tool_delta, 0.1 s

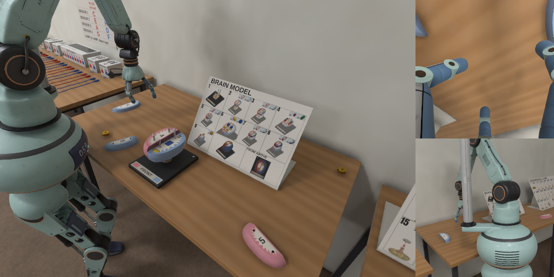R -309 469 964, 2 100 -4, 21 3 98, 111, tips 0 -34 146, 68 39 146, -68 39 147. Base. Camera 598, 2 58 81, 100 -4 0

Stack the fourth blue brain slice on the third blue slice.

R527535510500499466501t500500500i500500500m501499500
